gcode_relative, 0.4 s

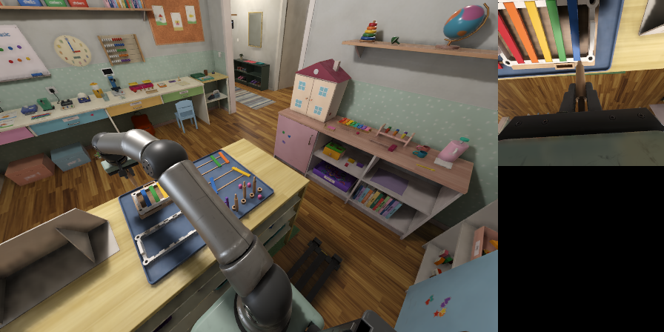R 773 133 187, 34 0 -94, 0 100 0, 16. Base. Camera -5 94 733, 55 -50 -67, -67 -74 0

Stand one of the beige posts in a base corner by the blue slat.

G91 G1 X20.1 Y26.0 Z-38.4 A0.0 B0.0 C0.0 S0.0
